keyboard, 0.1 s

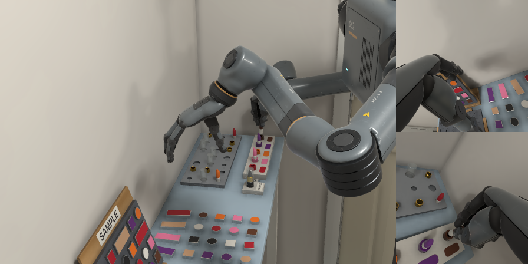R 181 746 1678, 0 100 -1, -45 1 89, 0, tips 17 38 123, 24 53 124, 6 56 125, -13 41 57. L -26 547 1093, 0 100 0, 100 0 6, 96, tips 17 13 122, 29 -106 123, 6 -107 125, -18 -107 121. Base. Camera 821, -2 42 91, 100 4 0

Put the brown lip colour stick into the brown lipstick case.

R> x1 ring 0 2 -1
